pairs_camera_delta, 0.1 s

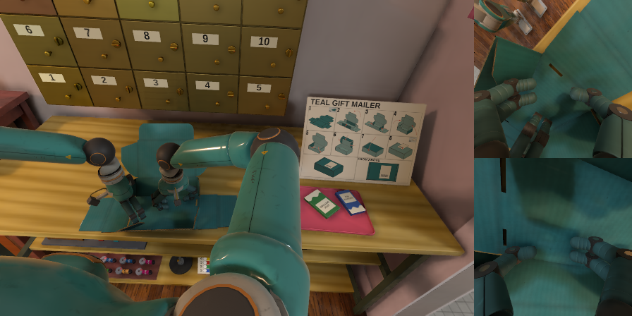R -204 150 798, -13 66 74, -92 20 -34, 46, tips 0 -32 129, 12 31 130, -12 31 131. L -318 173 736, 12 80 59, -68 -36 64, 46, tips 0 33 130, 12 -31 131, -12 -31 131. Base. Camera 651, 4 -75 -66

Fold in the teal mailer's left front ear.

R: position x=+0 y=+8 z=+6 rotation rx=+0.1 ry=+0.2 rz=-0.1 grip=+5 thumb thumb_x=+0 thumb_y=-1 thumb_z=+1 index index_x=+0 index_y=+6 index_z=+6 middle middle_x=+0 middle_y=+0 middle_z=+0 | L: position x=+0 y=+0 z=+1 rotation rx=-0.1 ry=+0.0 rz=+0.0 grip=+1 thumb thumb_x=+0 thumb_y=+0 thumb_z=+0 index index_x=+0 index_y=+0 index_z=+0 middle middle_x=+0 middle_y=+0 middle_z=+0 | base forward=+0 left=+0 turn_left=+0.0
